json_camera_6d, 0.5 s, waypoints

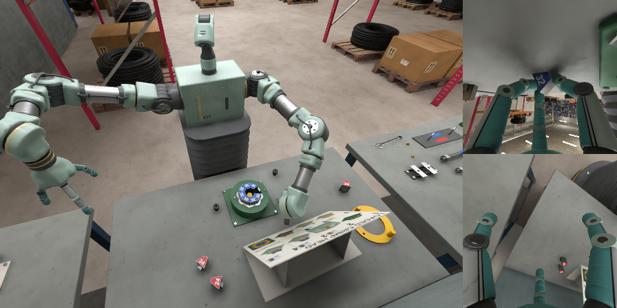R -479 125 638, 0 69 73, 95 -22 20, 142, tips 0 -82 147, 71 41 147, -71 41 147. L 272 192 948, 25 4 97, -92 32 23, 21, tips 0 30 151, 10 -7 146, -10 -7 147. Base. Camera 1702, 0 -69 -73
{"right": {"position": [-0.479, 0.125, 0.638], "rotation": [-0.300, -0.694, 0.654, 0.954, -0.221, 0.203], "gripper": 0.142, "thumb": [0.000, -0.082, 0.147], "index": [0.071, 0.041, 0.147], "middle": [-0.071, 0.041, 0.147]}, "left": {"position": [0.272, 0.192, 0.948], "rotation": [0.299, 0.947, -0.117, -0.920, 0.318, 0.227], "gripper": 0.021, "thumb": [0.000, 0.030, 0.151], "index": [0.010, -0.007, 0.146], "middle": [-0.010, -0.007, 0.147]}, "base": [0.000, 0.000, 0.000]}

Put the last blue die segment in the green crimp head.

{"right": {"position": [-0.479, 0.125, 0.638], "rotation": [-0.300, -0.693, 0.655, 0.954, -0.220, 0.204], "gripper": 0.142, "thumb": [0.000, -0.082, 0.147], "index": [0.071, 0.041, 0.147], "middle": [-0.071, 0.041, 0.147]}, "left": {"position": [0.273, 0.180, 0.938], "rotation": [0.170, 0.959, -0.227, -0.970, 0.203, 0.130], "gripper": 0.006, "thumb": [0.000, 0.018, 0.149], "index": [0.011, 0.003, 0.144], "middle": [-0.009, 0.005, 0.144]}, "base": [0.000, 0.000, 0.000]}
